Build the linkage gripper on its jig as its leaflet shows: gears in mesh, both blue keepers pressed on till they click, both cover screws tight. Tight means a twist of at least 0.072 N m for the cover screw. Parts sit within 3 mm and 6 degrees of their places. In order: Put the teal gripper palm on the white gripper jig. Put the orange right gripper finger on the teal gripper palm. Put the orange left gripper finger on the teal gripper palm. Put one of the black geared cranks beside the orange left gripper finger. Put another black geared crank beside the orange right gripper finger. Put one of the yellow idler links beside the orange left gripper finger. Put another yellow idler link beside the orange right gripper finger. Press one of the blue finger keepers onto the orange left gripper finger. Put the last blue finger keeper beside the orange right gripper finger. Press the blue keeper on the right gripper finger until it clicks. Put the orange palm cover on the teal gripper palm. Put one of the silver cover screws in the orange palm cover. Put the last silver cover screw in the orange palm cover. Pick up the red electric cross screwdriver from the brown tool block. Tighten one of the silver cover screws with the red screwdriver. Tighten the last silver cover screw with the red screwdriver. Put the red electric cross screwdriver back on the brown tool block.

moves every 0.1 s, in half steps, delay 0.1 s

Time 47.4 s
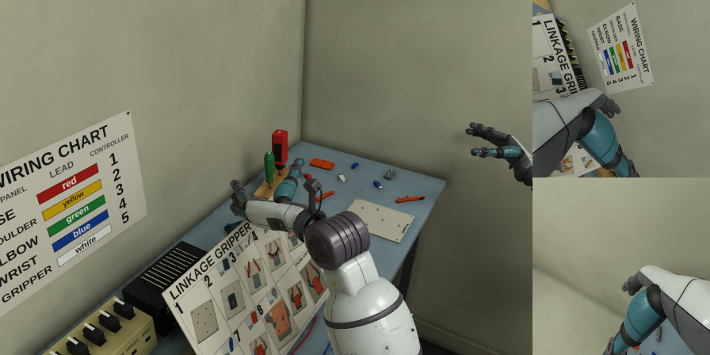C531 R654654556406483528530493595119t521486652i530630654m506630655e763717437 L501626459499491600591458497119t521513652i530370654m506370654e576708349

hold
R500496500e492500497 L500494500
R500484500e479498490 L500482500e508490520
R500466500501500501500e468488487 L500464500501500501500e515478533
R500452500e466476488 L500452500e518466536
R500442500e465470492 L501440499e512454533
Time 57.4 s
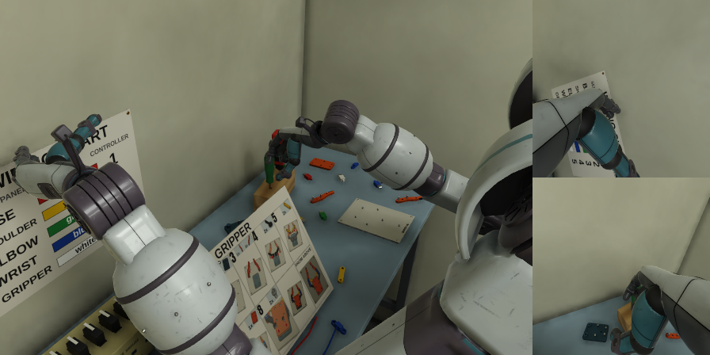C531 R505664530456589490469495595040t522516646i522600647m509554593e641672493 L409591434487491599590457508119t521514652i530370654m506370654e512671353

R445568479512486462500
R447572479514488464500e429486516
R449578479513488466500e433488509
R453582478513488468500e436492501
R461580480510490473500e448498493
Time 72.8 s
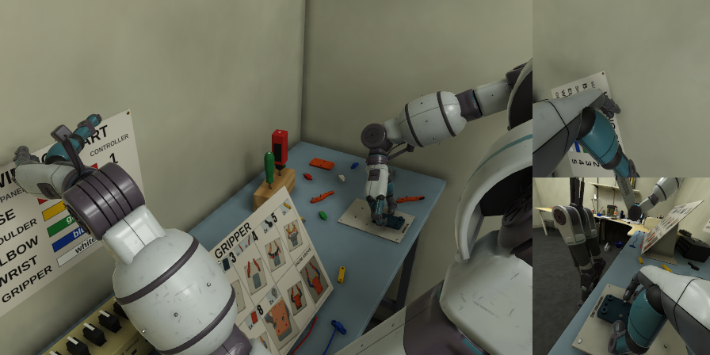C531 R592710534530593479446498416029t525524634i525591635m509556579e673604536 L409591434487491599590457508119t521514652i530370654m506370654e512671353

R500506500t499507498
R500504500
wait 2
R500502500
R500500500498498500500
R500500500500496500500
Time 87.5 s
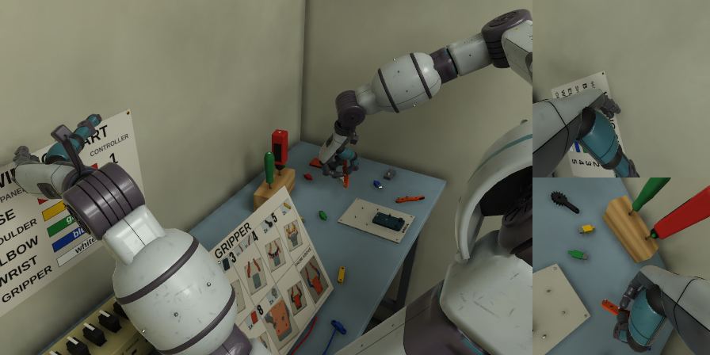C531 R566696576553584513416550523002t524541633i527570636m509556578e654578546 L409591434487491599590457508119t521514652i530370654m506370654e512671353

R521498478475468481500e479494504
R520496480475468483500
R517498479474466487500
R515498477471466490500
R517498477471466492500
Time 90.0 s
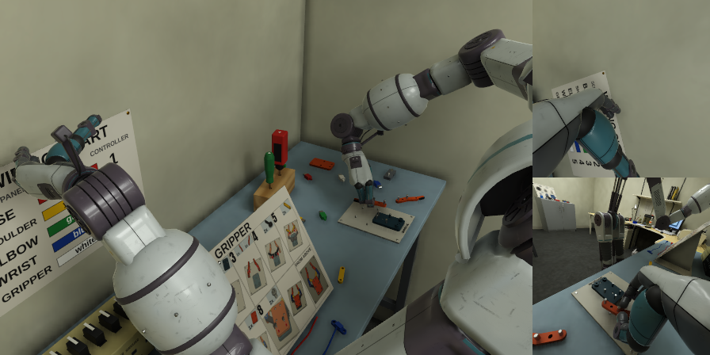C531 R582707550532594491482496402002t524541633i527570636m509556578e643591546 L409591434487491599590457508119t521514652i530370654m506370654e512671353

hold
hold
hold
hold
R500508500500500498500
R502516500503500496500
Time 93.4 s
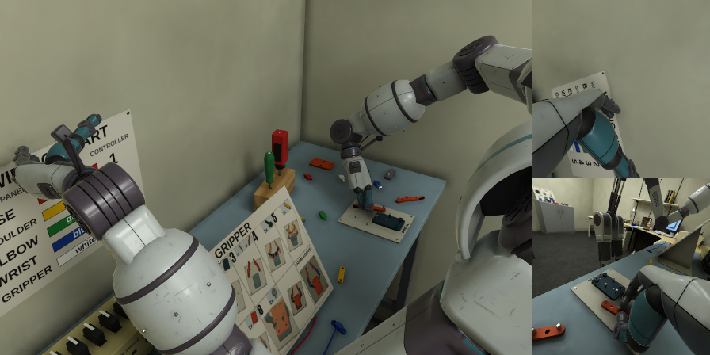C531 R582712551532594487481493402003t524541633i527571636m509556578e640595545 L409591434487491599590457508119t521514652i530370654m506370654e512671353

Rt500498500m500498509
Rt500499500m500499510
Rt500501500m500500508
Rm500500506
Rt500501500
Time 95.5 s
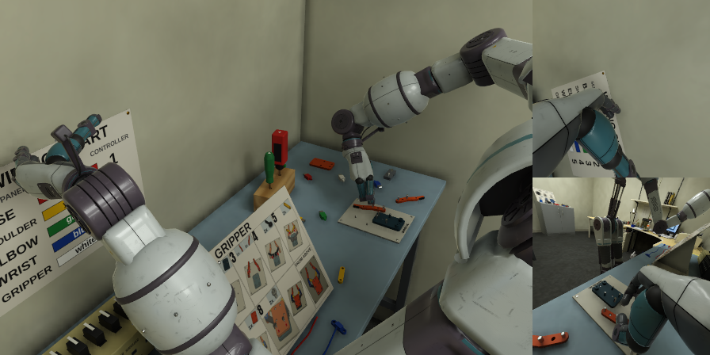C531 R583702551532594488482493402009t524537633i526579635m509554592e645589546 L409591434487491599590457508119t521514652i530370654m506370654e512671353

R573478543500488498500
R587490553502486498500
R591504555502486498500e534490495
R585514552502486498500e523494497
R569522543502488498500e511500498
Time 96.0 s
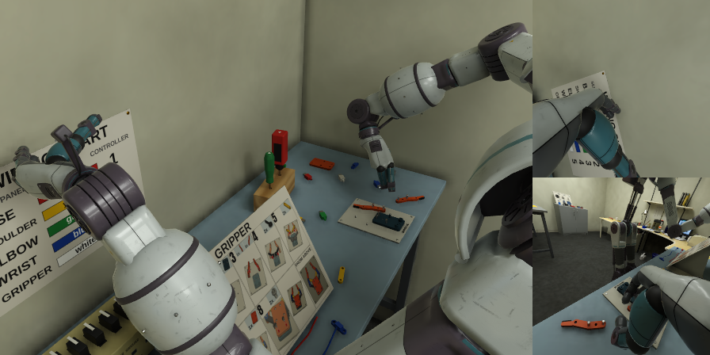C531 R601698562533594493492495400014t524534633i526583635m509554592e655586545 L409591434487491599590458508119t521514652i530370654m506370654e512671353

R553532531503490496500
R531532519
R515528507
R504516501
R500506500502498500500
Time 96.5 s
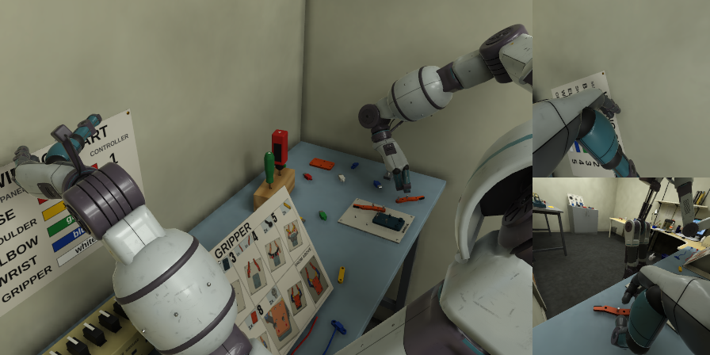C531 R613705569534594496498496400014t524534633i526583635m509554592e656588544 L409591434487491599590457508119t521514652i530370654m506370654e512671353

hold
R500500500
hold
hold
R504508493
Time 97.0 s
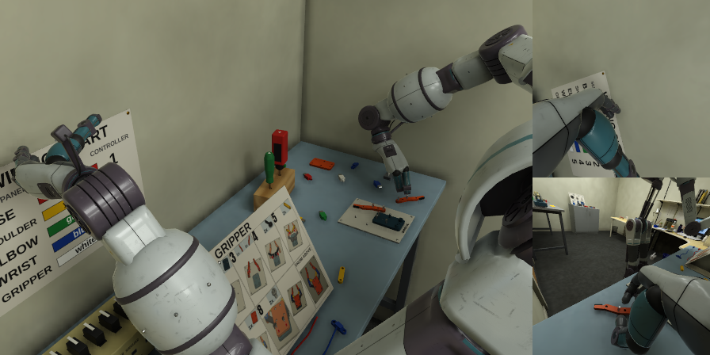C531 R613706569534594497499497400014t524534633i526583635m509554592e656588544 L409591434487491599590457508119t521514652i530370654m506370654e512671353

R509514486498500500500
R515520478
R517522479
R517524485
R513522495
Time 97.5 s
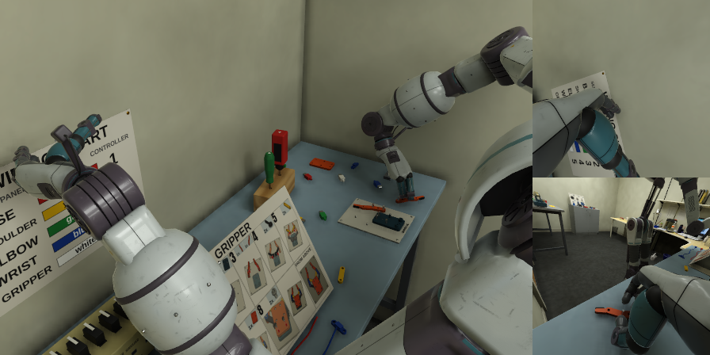C531 R616710565535594496499496400014t524534633i526583635m509554592e657589544 L409591434487491599590457508119t521514652i530370654m506370654e512671353

R508518500
R502514500
R500510500
R500508500
hold
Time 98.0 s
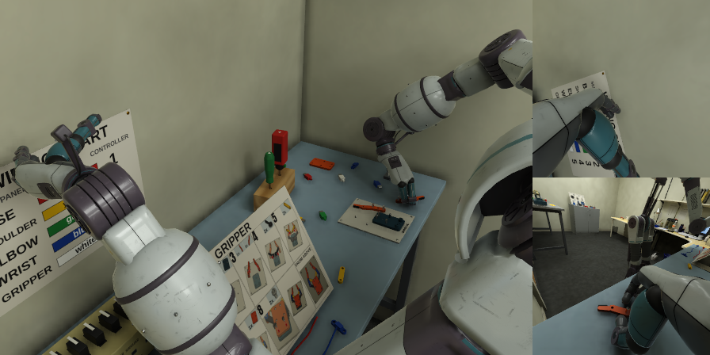C531 R617714565535594496499496400014t524534633i526583635m509554592e656591544 L409591434487491599590457508119t521514652i530370654m506370654e512671353

hold
hold
R500504500
R500506500
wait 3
R500500500t499501500i500499500
R500496498t499505500i500495500
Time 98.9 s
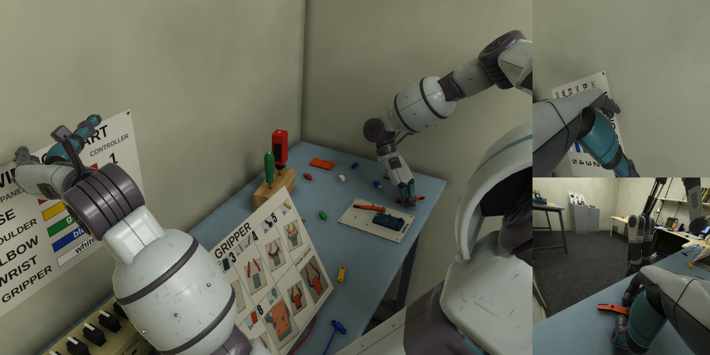C531 R617714565534594497499497400014t525534633i526583635m509554592e656591544 L409591434487491599590457508119t521514652i530370654m506370654e512671353

hold
R500496500i500495500
Ri500495500
R500500500
Rt500501500i500495500
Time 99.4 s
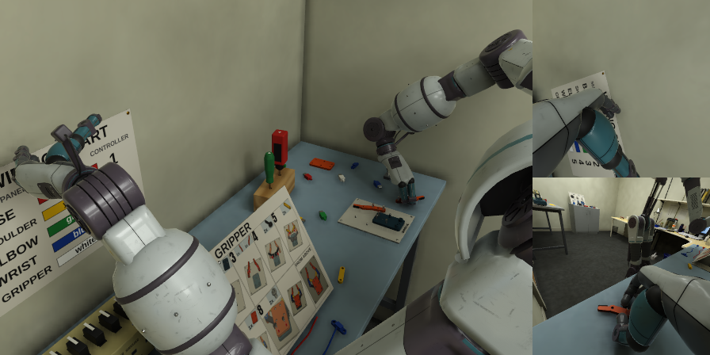C531 R617714565534594496499496400006t524539633i526577635m509554592e657591544 L409591434487491599590458508119t521514652i530370654m506370654e512671353

Rt500503500i500495500
hold
Rt500504500i500495500
Rt500500501i500499500
Rt500501500i500498499
Rt501503498i501497497m500500497
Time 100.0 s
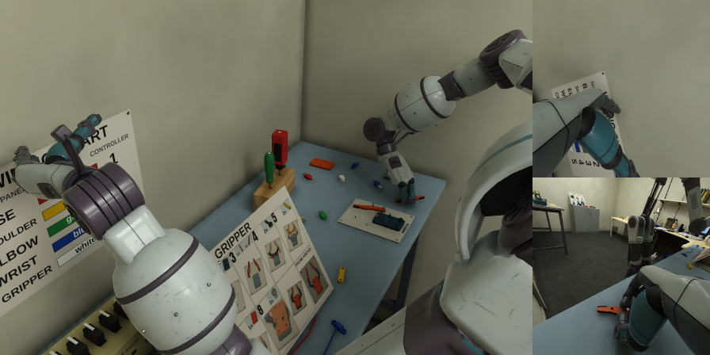C531 R617714565534594496499496400001t524541634i527570636m509554592e657591544 L409591434487491599590457508119t521514652i530370654m506370654e512671353

Rm500499496
Rt501505498i501495498
Ri501494498m500500496
Rt500506498m500500496
R500496500m500500496
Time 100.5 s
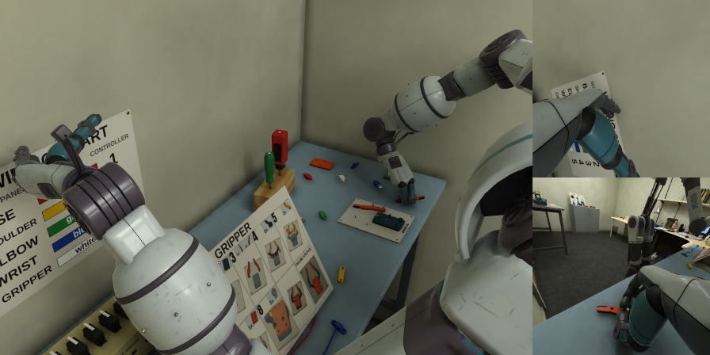C531 R617714565534594496499496400000t524541633i527570636m509554587e657591544 L409591434487491599590458508119t521514652i530370654m506370654e512671353

R500492500m500500496
R500480500500498500500
R498470500500496500500m500500496
R491460494500488500500e508478502
R484458489500480500500
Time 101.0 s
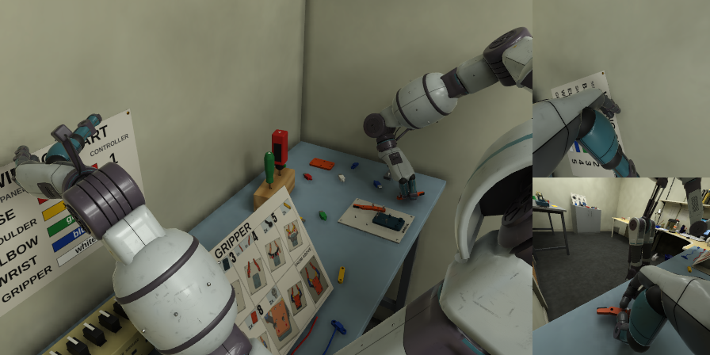C531 R617709565534594497501497400000t524542633i527570636m509554581e659589544 L409591434487491599590458508119t521514652i530370654m506370654e512671353

R475464483500472500500m500502498
R471472480498466500500
R470480479498462500500
R470484479500460500500
R470488477500460500500
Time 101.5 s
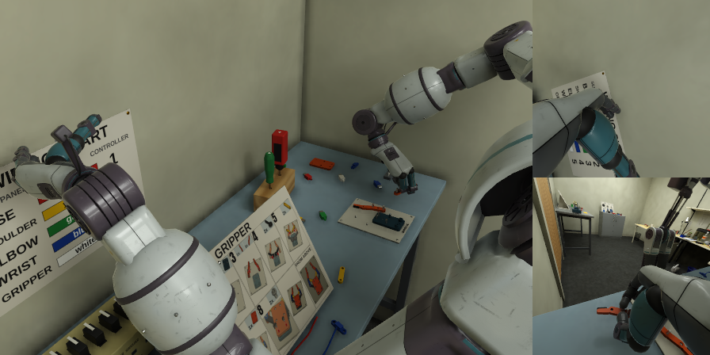C531 R611701561533594506529496404001t524542633i527570636m509556579e658585544 L409591434487491599590457508119t521514652i530370654m506370654e512671353

R470490476500462498500
R470492477500462498500e472494507
R470492477500462500500e472494507
R470494479498460500500e474496505
R472494478500460500500e475498503
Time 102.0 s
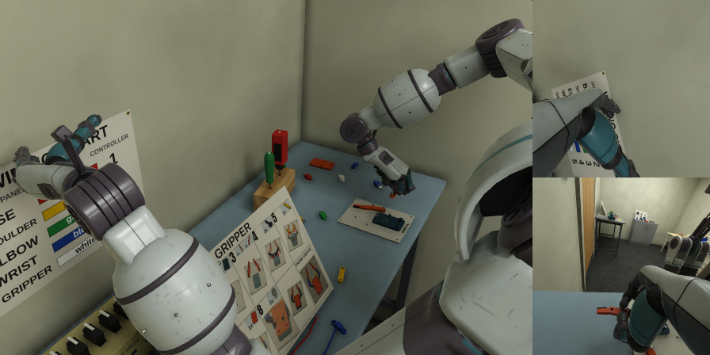C531 R603699556529594517560497420001t524542633i527570636m509556579e653584546 L409591434487491599590457508119t521514652i530370654m506370654e512671353

R472498478500460500500
R472496478500462500500
R472500478500462498500
R472500478500462500500
R472500478500462500500
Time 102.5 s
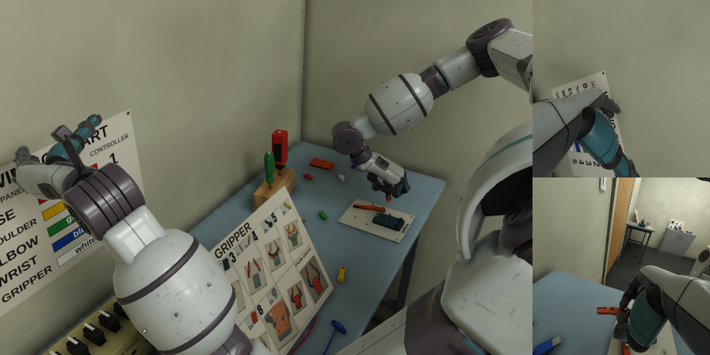C531 R596698551521594526584496445001t524542633i527570636m509556579e647584546 L409591434487491599590457508119t521514652i530370654m506370654e512671353

R472500478500462500500
R472500478500460500500
R471502480500460500500
R473502480500460500500e475496503
R471504480500462500500
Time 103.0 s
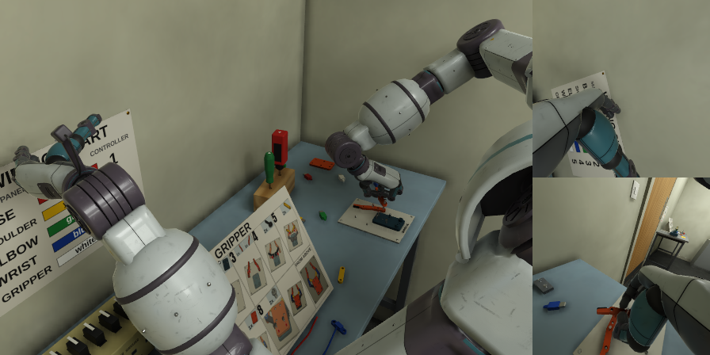C531 R588699546511594531597496477001t524542633i527570636m509556579e641585547 L409591434487491599590458508119t521514652i530370654m506370654e512671353

R471504480500462500500
R471506480500462500500
R473506480500460500500
R473508480500460500500
R473512480500460500500
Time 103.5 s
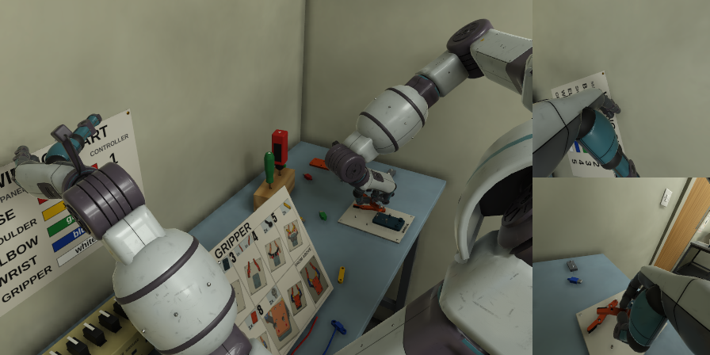C531 R580700541500595533599496512001t524542633i527570636m509556579e635585547 L409591434487491599590458508119t521514652i530370654m506370654e512671353

R473516480500462500500
R475520481500466500500
R480524486500472502500
R487526491500480502500t502506498e482504498
R495524495500488500500
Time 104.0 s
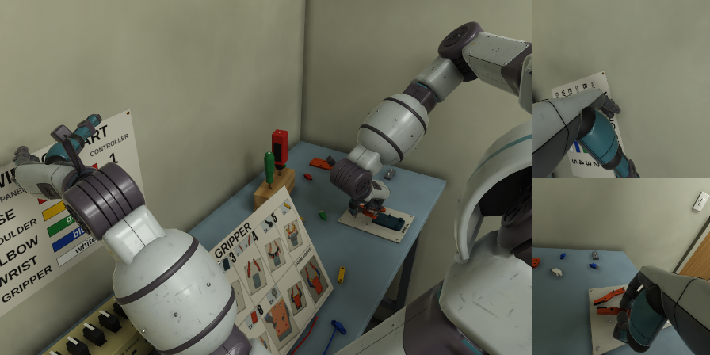C531 R574705536490595531592496540001t524542633i527570636m509556579e630587547 L409591434487491599590457508119t521514652i530370654m506370654e512671353

R496514499
hold
hold
hold
hold
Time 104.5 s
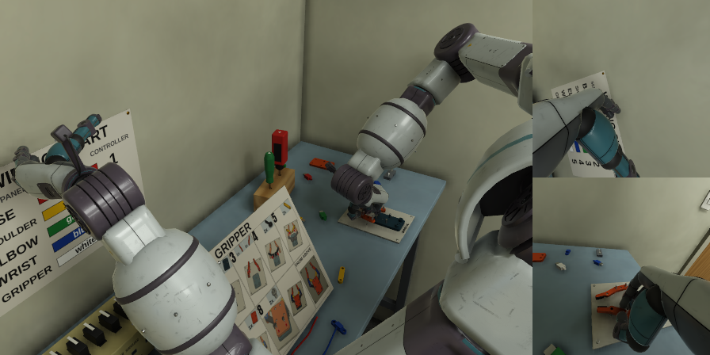C531 R573708536489595531590496543001t524542634i527570636m509556579e628588547 L409591434487491599590458508119t521514652i530370654m506370654e512671353

hold
R498506498
R497510495502500500500
R497510495
R498508498
hold
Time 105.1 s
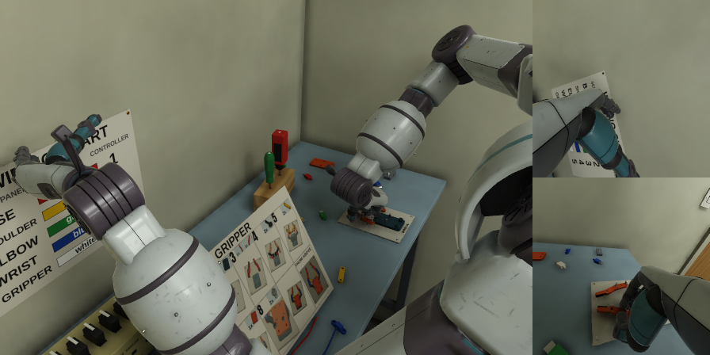C531 R573709535489594531590496543001t524542634i527570636m509556579e626589546 L409591434487491599590457508119t521514652i530370654m506370654e512671353

hold
hold
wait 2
R500502500502498498500
hold
R500506498
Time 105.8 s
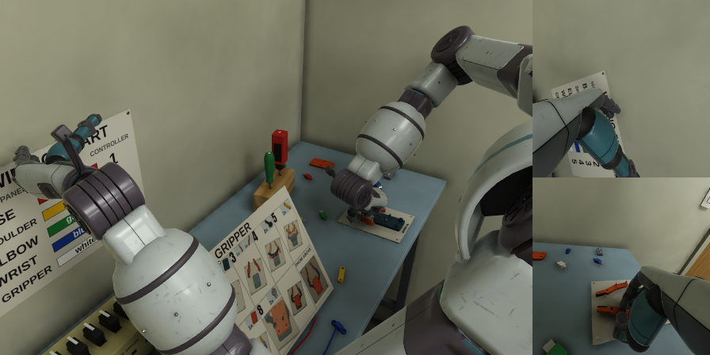C531 R573710535489594532590495544001t524542634i527570636m509556579e626589546 L409591434487491599590458508119t521514652i530370654m506370654e512671353

R500506500
R500506500
R500504500
hold
hold
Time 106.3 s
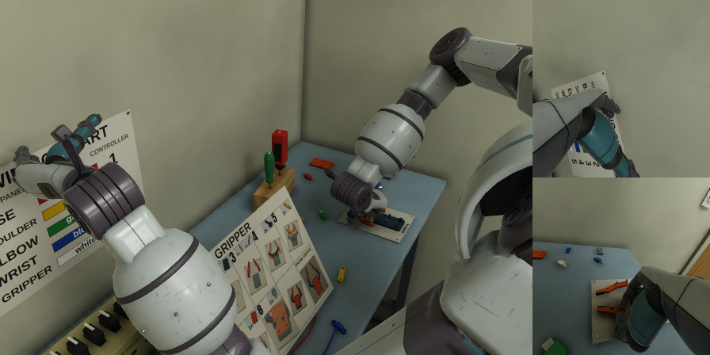C531 R573711535490594532590495544001t524542634i527570636m509556579e625590546 L409591434487491599590457508119t521514652i530370654m506370654e512671353

hold
R500502500
R500504500
hold
hold
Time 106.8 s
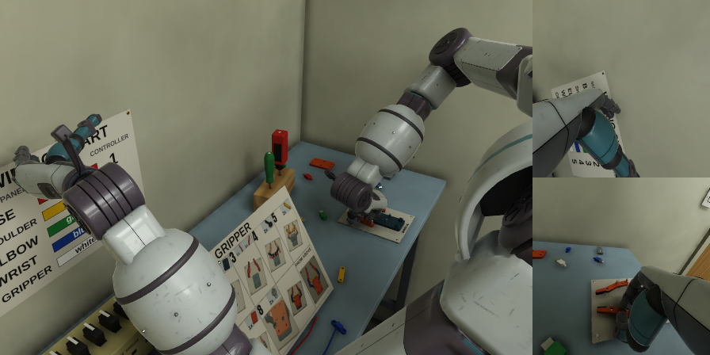C531 R573712535490594532590495544001t524542634i527570636m509556579e625590546 L409591434487491599590457508119t521514652i530370654m506370654e512671353

R500500500
hold
Rt501504498i501495497
Rt500502499i500498499
Rt500499500i500501500
hold
Rt500498500i500502500
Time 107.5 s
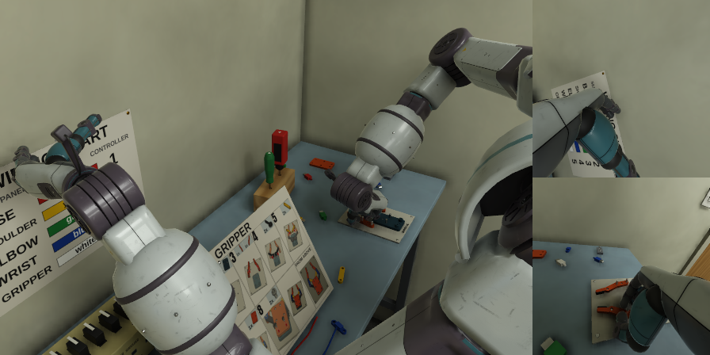C531 R573712535490594532590495544002t524541633i527570636m509556579e625590546 L409591434487491599590457508119t521514652i530370654m506370654e512671353

R500498500t500497500i499504500m500499503
Rt500497500i499506500m500499508
Rt500499500m500498509
Rt500501500m500499509
Ri500501499m500500506
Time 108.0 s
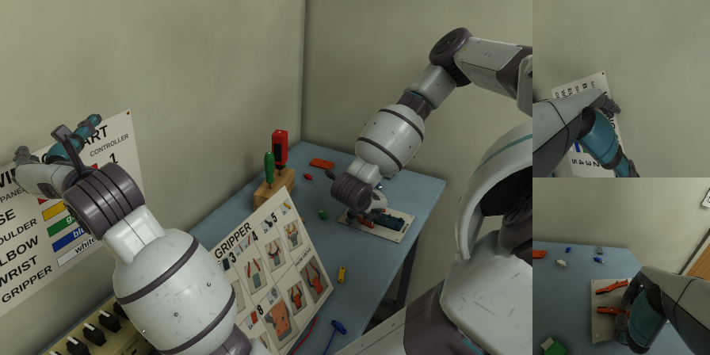C531 R573711535490594532590495544007t524538633i526577636m509554587e625590546 L409591434487491599590457508119t521514652i530370654m506370654e512671353

Ri500500499m500501504
hold
hold
R500498500m500500501
R500494500
R500484500
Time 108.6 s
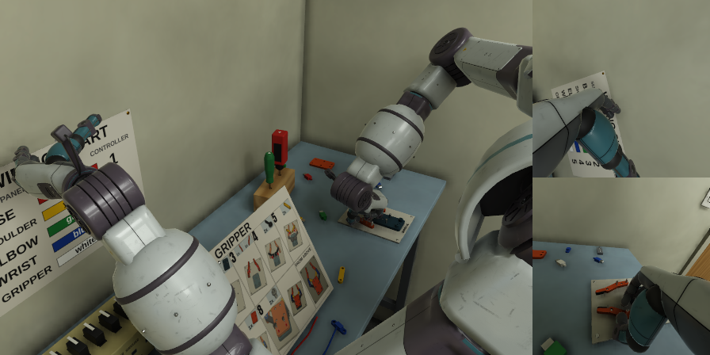C531 R573711535490594532590495544006t524540633i526577635m509554592e625590546 L409591434487491599590457508119t521514652i530370654m506370654e512671353

R500478500
R500472500
R500474500500500498500
R500482500
hold
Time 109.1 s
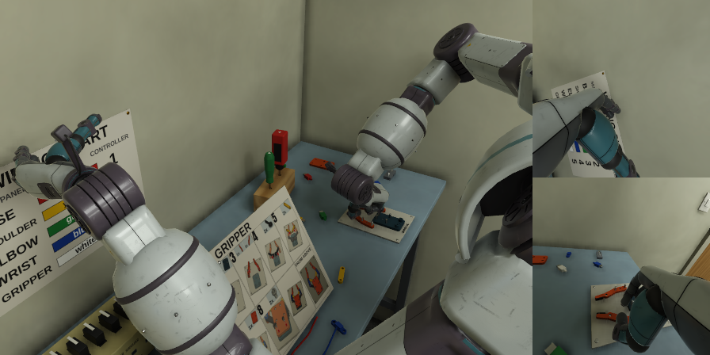C531 R573705535490594532590495544006t524540633i526577635m509554593e627587546 L409591434487491599590458508119t521514652i530370654m506370654e512671353

R500500500
hold
R500498500t500498500i500502500
R498486500t500494500i499505500
R495470497i499505500
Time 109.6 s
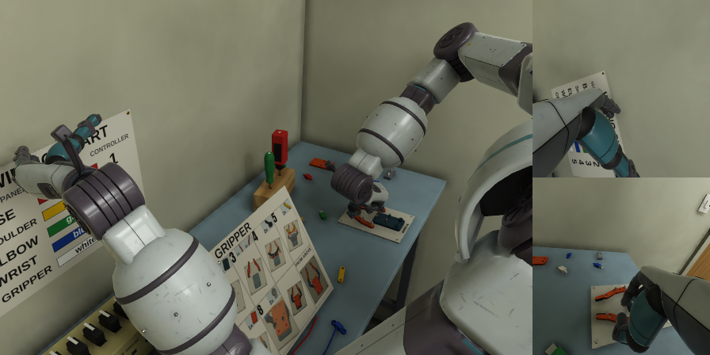C531 R573705535490594532590494544007t524539633i526578635m509554593e627587547 L409591434487491599590457508119t521514652i530370654m506370654e512671353

R485452493500504500500
R472440486498508500500
R450432477496512499500
R433432468493516496500
R416438460493520496500e424480495
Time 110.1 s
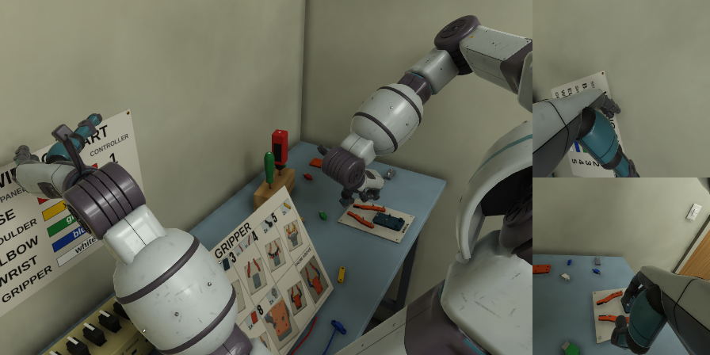C531 R566691532492595531592495538014t524534633i526582635m509554593e626583547 L410591434487491599590458508119t521514652i530370654m506370654e512671353

R409448457491522496500e410484490
R403458454491522496500e403488484
R401468453490522498500e394476478
R399474453490524498500e393478474
R399480453488524500500e402492470
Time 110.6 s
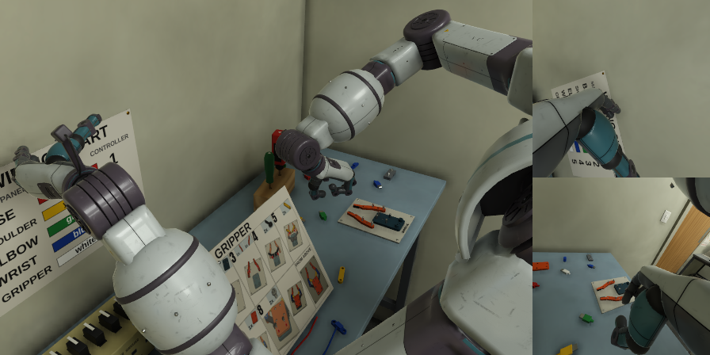C531 R543679520500597525598495521014t524534633i526582635m509554593e604578544 L409591434487491599590458508119t521514652i530370654m506370654e512671353

R398490450488524500500e411510467
R397494452490524500500e413516464
R400502451490524500500e416522460
R400508451489522502500e421526459
R402514451489522504500e423530456
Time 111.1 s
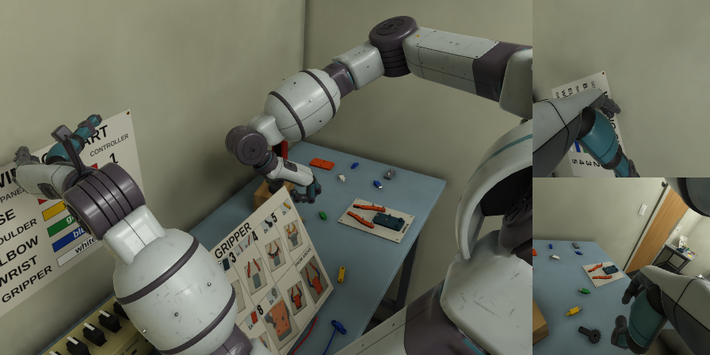C531 R518678507506599515600494499014t524534633i526582635m509554593e580580535 L409591434487491599590457508119t521514652i530370654m506370654e512671353

R401522453489522504500e426534452
R403528456491524504500e429538447
R405536454491522504500e430540443
R411546455491522504500e435546440
R415554458491520504500e438550436
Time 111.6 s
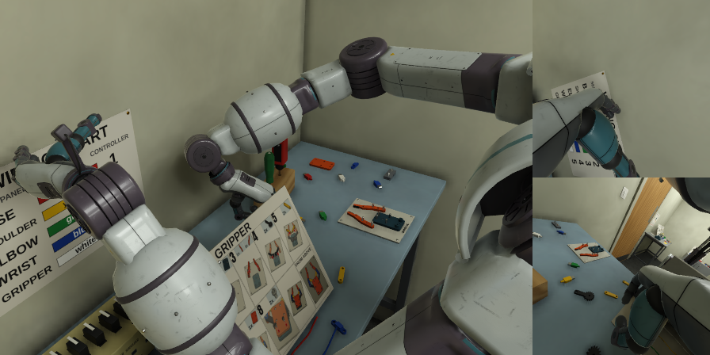C531 R493684495506600505598495480014t524534633i526582635m509554593e561589522 L409591434487491599590458508119t521514652i530370654m506370654e512671353

R426562464493518505500e446552436
R437566471495514505500e454550437
R455568481497510505500e466546448
R470560488499506504500
R487546495
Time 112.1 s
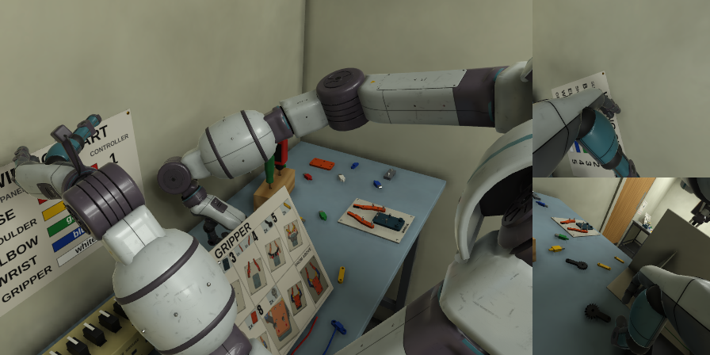C531 R477700487505600498594495467014t524534633i526582635m509554593e546602505 L409591434487491599590457508119t521514652i530370654m506370654e512671353

R494532499
R500518502
hold
R500502500500500502500
hold
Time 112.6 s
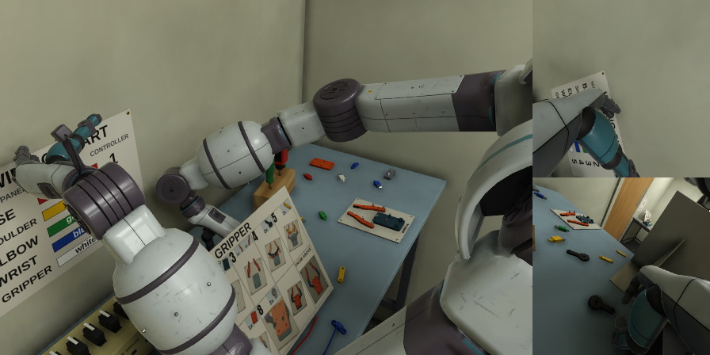C531 R476706486504600499594496466014t524534633i526582635m509554593e544606500 L409591434487491599590457508119t521514652i530370654m506370654e512671353

hold
hold
R507506506
R513514509
R518522514502502500500
R517524516
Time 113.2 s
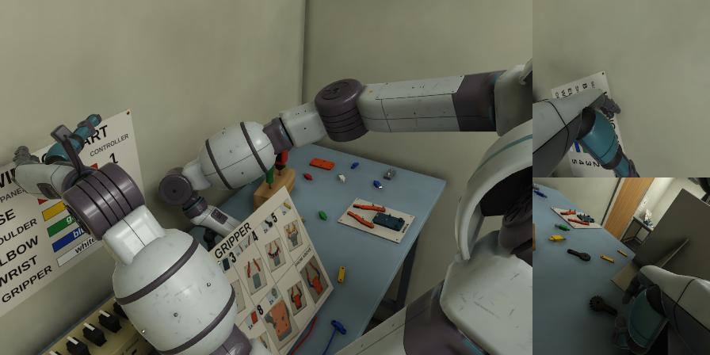C531 R477708487504600499594496466014t524534633i526582635m509554593e545607501 L409591434487491599590457508119t521514652i530370654m506370654e512671353

R515522517
R509522514
R504518509
R501516504
R500510500
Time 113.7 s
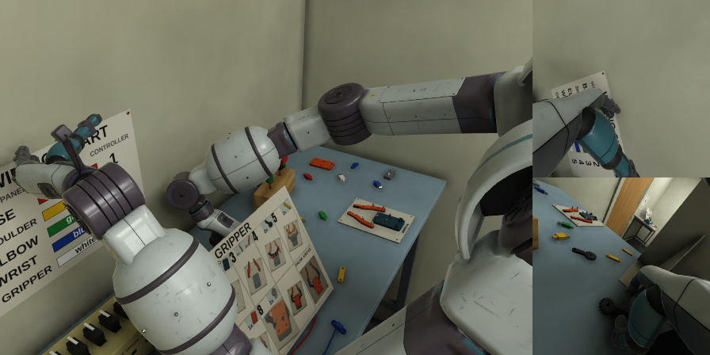C531 R480713491504600499594496465014t524534633i526582635m509554593e548610502 L409591434487491599590457508119t521514652i530370654m506370654e512671353

R500508500
hold
hold
hold
R500504500
R500506500
